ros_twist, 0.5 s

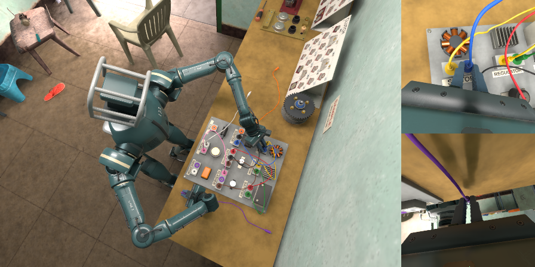R 324 -209 37, -72 -1 -70, 2 -100 0, 10. L 610 162 44, 57 -20 -80, -35 -94 -1, 17. Base. Camera 555 -267 1231, -22 30 -93, 91 39 -9

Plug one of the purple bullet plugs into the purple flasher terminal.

right_twist: {linear: {x: 0.066, y: 0.041, z: 0.131}, angular: {x: 0.07, y: -0.70, z: 0.06}}
right_gripper: {position: 0.000}
left_twist: {linear: {x: -0.026, y: 0.009, z: 0.048}, angular: {x: 0.02, y: 0.11, z: 0.05}}
left_gripper: {position: 0.017}
cmd_vel: {linear: {x: 0.000, y: 0.000}, angular: {z: 0.000}}
